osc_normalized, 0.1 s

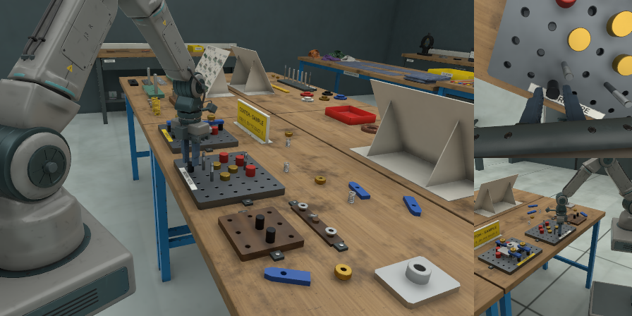R 515 170 59, 0 0 -100, 16 -99 0, 28. Base. Camera -43 -583 460, 65 65 -39, 72 -70 3

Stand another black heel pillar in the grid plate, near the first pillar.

[-0.002, -0.010, 0.084, 0.000, 0.000, 0.000, 0.50, 0.000, 0.000, 0.000]
